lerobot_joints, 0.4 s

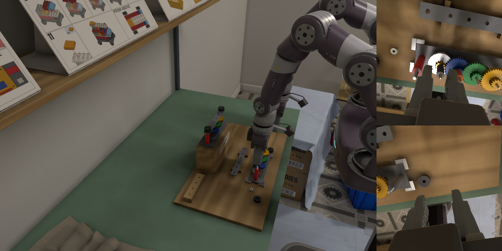R joints -8 12 44 107 0 17 8, 355 -146 122, 0 0 -100, 2 -100 0, 35. L joints -23 32 26 107 -1 15 25, 375 54 96, 0 0 -100, 1 -100 0, 21. Torso joints 755. Base. Camera 253 937 789, 34 -77 -54, -91 -40 -1
{"right_j1.pos": -8.5, "right_j2.pos": 12.0, "right_j3.pos": 44.3, "right_j4.pos": 106.5, "right_j5.pos": -0.2, "right_j6.pos": 17.0, "right_j7.pos": 7.8, "right_grip.pos": 37, "left_j1.pos": -23.3, "left_j2.pos": 31.7, "left_j3.pos": 25.9, "left_j4.pos": 106.9, "left_j5.pos": -0.6, "left_j6.pos": 15.4, "left_j7.pos": 24.6, "left_grip.pos": 22, "t1.pos": 754.9, "forward.pos": 0.0, "left.pos": 0.0, "turn_left.pos": 0.0}

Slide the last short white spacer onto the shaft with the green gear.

{"right_j1.pos": -8.4, "right_j2.pos": 12.0, "right_j3.pos": 44.3, "right_j4.pos": 106.5, "right_j5.pos": -0.2, "right_j6.pos": 17.0, "right_j7.pos": 7.7, "right_grip.pos": 37, "left_j1.pos": -13.4, "left_j2.pos": 25.6, "left_j3.pos": 26.1, "left_j4.pos": 112.1, "left_j5.pos": -0.5, "left_j6.pos": 16.1, "left_j7.pos": 14.7, "left_grip.pos": 22, "t1.pos": 754.7, "forward.pos": 0.0, "left.pos": 0.0, "turn_left.pos": 0.0}
